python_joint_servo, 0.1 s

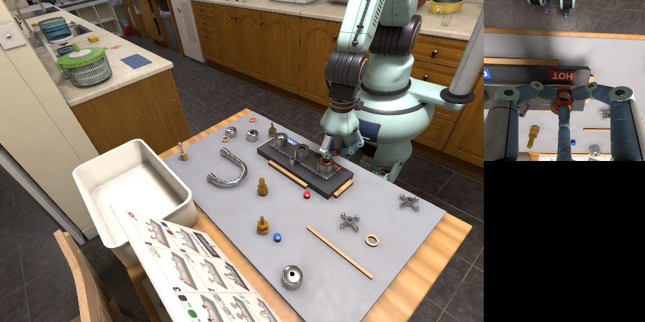R joints -12 19 128 -1 29 -50, 366 85 957, 0 1 -100, 46 89 1, 26, tips 0 -22 132, 18 10 132, -18 10 132. Torso joints 314. Base. Camera 896 406 1472, -41 -63 -66, -77 62 -12
arm.servo_j([-0.216, 0.323, 2.226, -0.012, 0.506, -0.866])
arm.gripper.move(0.026)
arm.move_thumb(0.000, -0.022, 0.132)
arm.move_index(0.018, 0.010, 0.132)
arm.move_middle(-0.018, 0.010, 0.132)
torso.move(0.314)
base.move(0.000, 0.000, 0.000)

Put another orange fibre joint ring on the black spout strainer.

arm.servo_j([-0.107, 0.320, 2.191, -0.008, 0.543, -0.971])
arm.gripper.move(0.011)
arm.move_thumb(0.000, -0.019, 0.131)
arm.move_index(0.015, 0.008, 0.130)
arm.move_middle(-0.013, 0.008, 0.129)
